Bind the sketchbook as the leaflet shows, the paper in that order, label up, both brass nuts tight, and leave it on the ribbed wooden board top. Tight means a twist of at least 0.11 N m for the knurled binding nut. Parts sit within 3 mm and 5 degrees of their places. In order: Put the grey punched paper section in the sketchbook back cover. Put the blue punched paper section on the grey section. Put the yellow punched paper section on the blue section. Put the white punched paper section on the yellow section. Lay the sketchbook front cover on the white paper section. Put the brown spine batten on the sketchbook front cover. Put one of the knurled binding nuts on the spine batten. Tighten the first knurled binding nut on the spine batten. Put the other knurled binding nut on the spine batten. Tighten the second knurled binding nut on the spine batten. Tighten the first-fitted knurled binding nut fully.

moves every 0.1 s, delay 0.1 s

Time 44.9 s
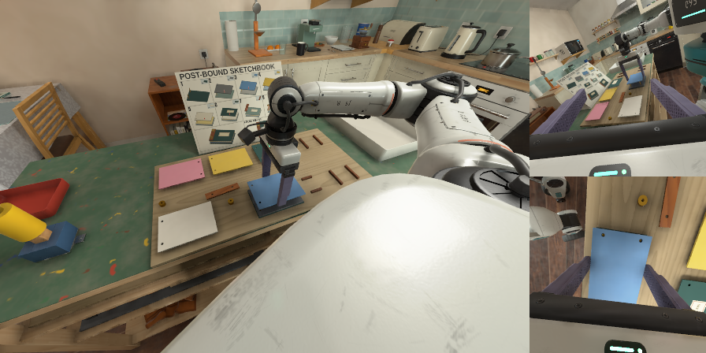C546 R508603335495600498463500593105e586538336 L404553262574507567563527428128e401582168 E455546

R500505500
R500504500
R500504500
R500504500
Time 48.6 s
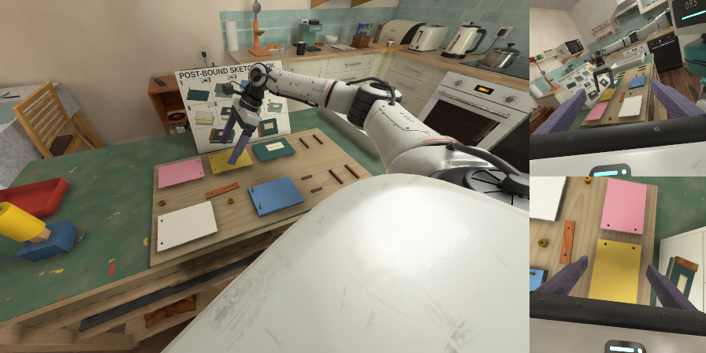C546 R467600375452586481462500593117e561544345 L404552262574507567563527428128e401581168 E455546

R500514500
R500513501
R500513500
R500512500
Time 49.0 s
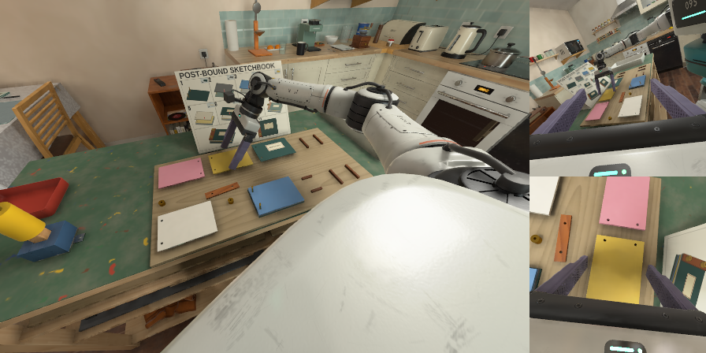C546 R467606375452586481462500593117e560546344 L404552262574507567563527428128e401581168 E455546

R500507501
hold
hold
R501500499500500500460
R501500500500500500460
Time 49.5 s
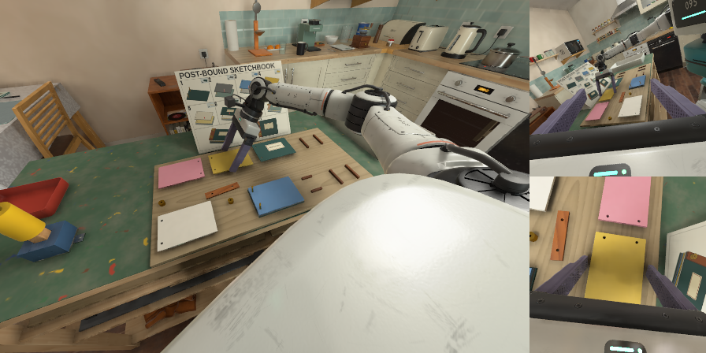C546 R467608375452586481462500593117e560547344 L404552262574507567563527428128e401581168 E455546

R500500500500500500460
hold
R500500500500500500460
R500500500500500500490
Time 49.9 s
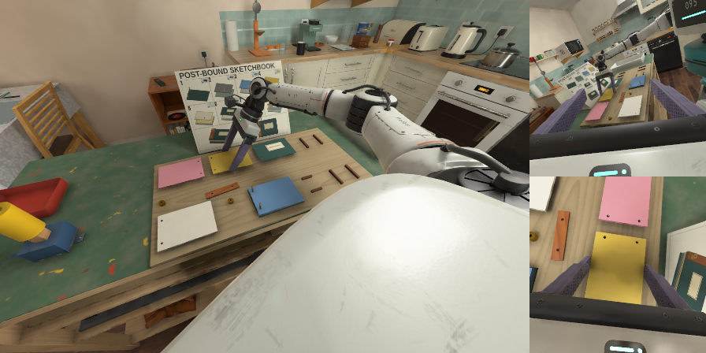C546 R467608375452586481462500593105e560547344 L404552262574507567563527428128e401581168 E455546

R500500500500500500490
R500500500500500500490
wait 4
R500487500
R502475498
R511473491
R521479482
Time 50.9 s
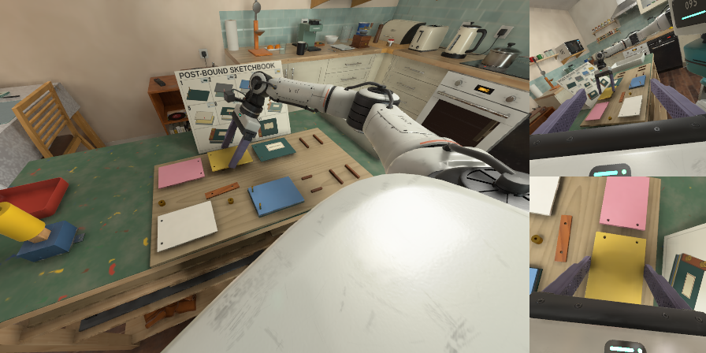C546 R467603374452586481462500593105e561545344 L404552262574507567563527428128e401581168 E455546

R532488474
R539497467
R541501464
R542502464
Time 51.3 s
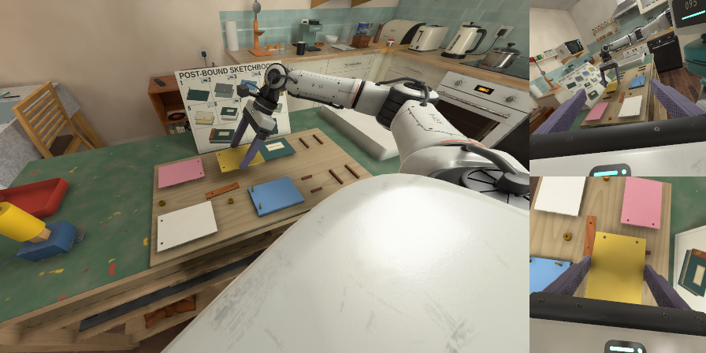C546 R480598364452586482463499593105e578542340 L404552262574507567563527428128e401581168 E455546

R542502465
R542501465
R541502465
R538502467
